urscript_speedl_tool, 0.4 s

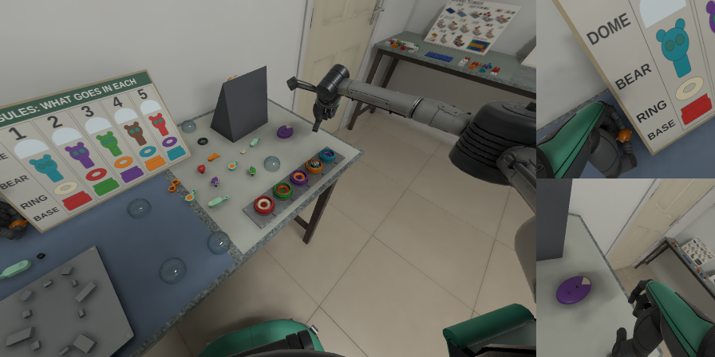R 179 413 607, 0 100 0, 28 0 96, 29, tips 16 16 107, 16 77 108, 6 44 74, -10 40 66, -22 39 60. L -595 482 242, 25 97 5, 64 -13 -76, 10, tips 17 -29 105, 18 -64 107, 6 -44 72, -10 -40 63, -21 -39 57. Base. Head -14 42. Camera 490, 2 76 65, 100 -3 0

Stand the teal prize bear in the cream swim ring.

speedl(in_tool([0.000, 0.000, 0.000, 0.00, 0.00, 0.00]), a=5) # right
rq_move(178) # right
set_thumb([0.000, 0.000, 0.000]) # right
set_index([0.000, 0.000, 0.000]) # right
set_middle([0.000, 0.000, 0.000]) # right
set_ring([0.000, 0.000, 0.000]) # right
set_little([0.000, 0.000, 0.000]) # right
speedl(in_tool([-0.041, 0.014, -0.035, 0.09, 0.05, -0.38]), a=5) # left
rq_move(240) # left
set_thumb([0.000, 0.000, 0.000]) # left
set_index([0.002, 0.000, -0.001]) # left
set_middle([0.000, 0.000, -0.010]) # left
set_ring([0.000, -0.002, -0.007]) # left
set_little([-0.001, -0.005, -0.008]) # left
set_base([0.000, 0.000, 0.000])
set_head([0.00, 0.00])
